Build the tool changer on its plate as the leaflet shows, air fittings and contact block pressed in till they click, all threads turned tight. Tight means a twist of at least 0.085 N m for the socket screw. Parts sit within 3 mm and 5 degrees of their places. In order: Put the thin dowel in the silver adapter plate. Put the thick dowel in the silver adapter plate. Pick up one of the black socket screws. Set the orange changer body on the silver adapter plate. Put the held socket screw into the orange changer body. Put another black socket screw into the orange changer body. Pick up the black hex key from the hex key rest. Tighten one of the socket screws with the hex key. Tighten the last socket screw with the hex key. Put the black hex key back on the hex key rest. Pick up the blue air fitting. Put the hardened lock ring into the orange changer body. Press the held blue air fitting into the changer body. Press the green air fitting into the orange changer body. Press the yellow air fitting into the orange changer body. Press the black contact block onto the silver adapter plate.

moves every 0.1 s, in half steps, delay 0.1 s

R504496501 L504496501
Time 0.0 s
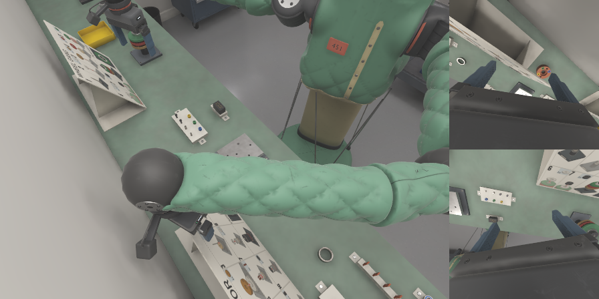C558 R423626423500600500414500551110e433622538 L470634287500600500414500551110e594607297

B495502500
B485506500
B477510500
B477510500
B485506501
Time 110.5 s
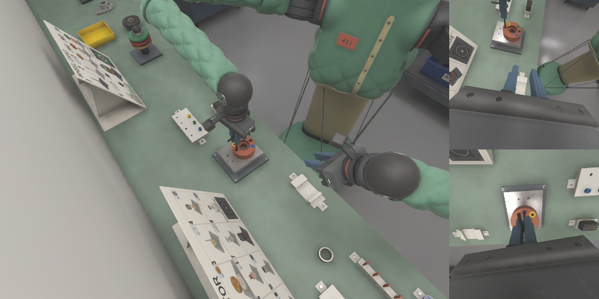C558 R497669360497600498435500576004e432590466 L547650332459571557581500558024e686658291

R503498503499580499500
R503498503500556500500e504494484
R504498501500540500500
R503498500500536500500
R503498500500536500500
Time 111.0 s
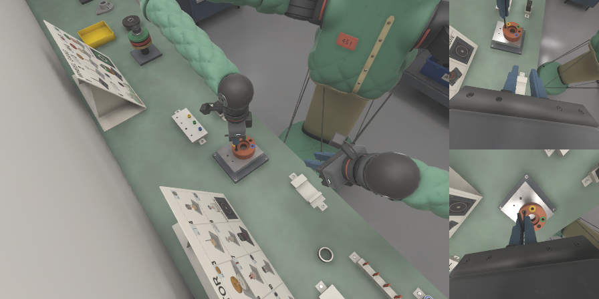C558 R497669360496600500500500600004e433587465 L547650332459571557581500558024e686658291

R503498500499536499500
R504498501499552499500e504494487
R503498503499582499500
R504498501500590500500e504490484
R504498501500568500500
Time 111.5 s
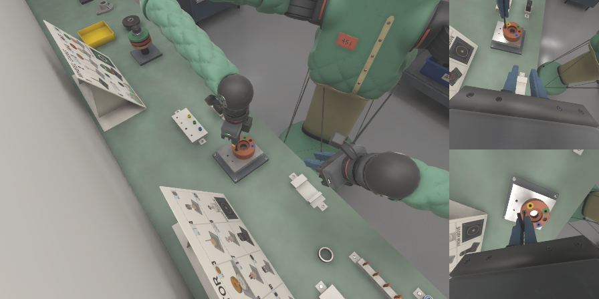C558 R497669361497600501545501589004e434585464 L547650332459571557581500558024e686658291

R503498500500546500500
R503498500499538499500
R503498500499538499500e503496489
R503498500499536499500
R504498501499542499500
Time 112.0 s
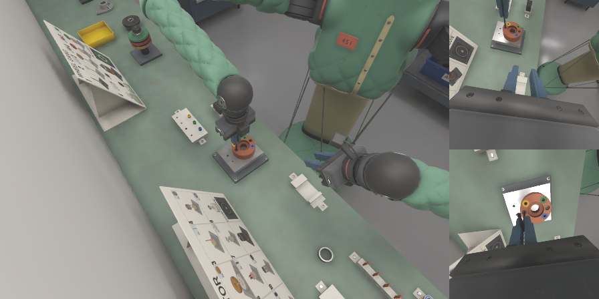C558 R497669361498600503582500557004e434583464 L547650332459571557581500558024e686658291

R504498501500570500500e503492492
R504498501500598500500
R503498500500612500500e506488489
R503498500499612499500
R504498501497610500500e507486493
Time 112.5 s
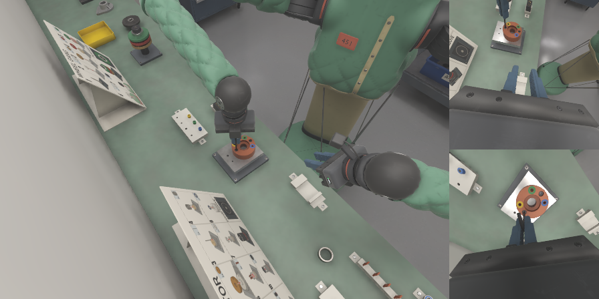C558 R497670361501600503598500478004e436580464 L547650332459571557581500558024e686658291

R504498501499610501500
R503498500500612500500e509482489
R503498500501610499500
R503498500500610500500e509482489
R503498500500610500500
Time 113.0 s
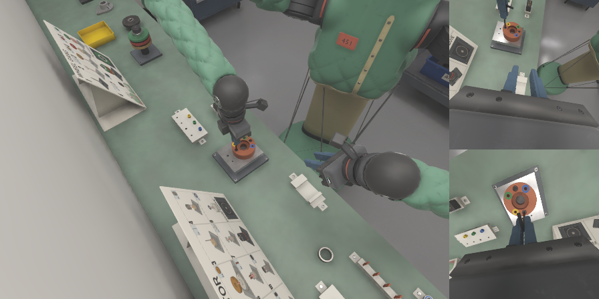C558 R497670360503600501540500408004e437575465 L547650332459571557581500558024e686658291

R503498500500614500500e511478489
R503498500500612500500
R503498500500586500500e510480487
R503498500500542500500
hold
